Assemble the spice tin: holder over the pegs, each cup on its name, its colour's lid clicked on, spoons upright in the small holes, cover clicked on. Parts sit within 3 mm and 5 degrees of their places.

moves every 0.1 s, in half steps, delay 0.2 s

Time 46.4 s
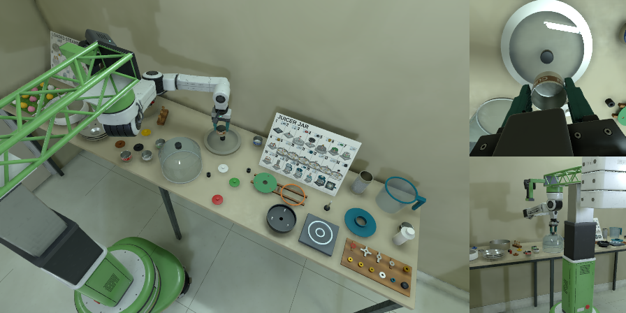C552 R489758501501600500599499487053e407697515

R394500548500508500500e393486486
R395500546499508502500
R395498546500510503500
R395498546502510501500
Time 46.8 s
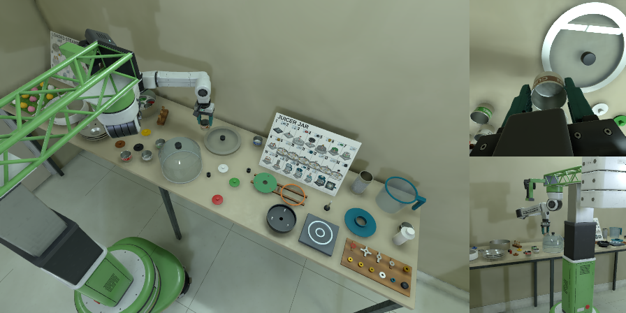C552 R466758512501600500598499480053e384696513

R394498548500508500500e407484464
R395500549500508500500e414480462
R397500548500510500500
R395500546500510500500
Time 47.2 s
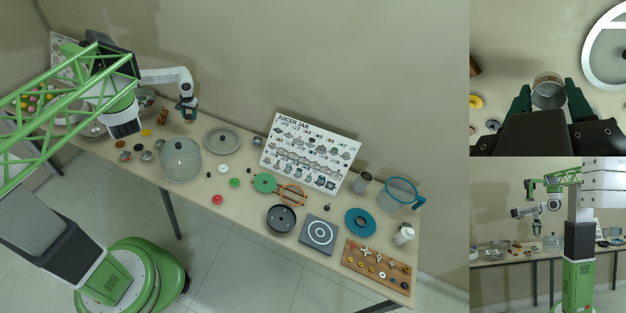C552 R444758522500600500596500473053e363693506

R395498546502508501500
R395498546500508503500e442480460
R395498546499508502500e449482461
R394498548500508500500e455490460
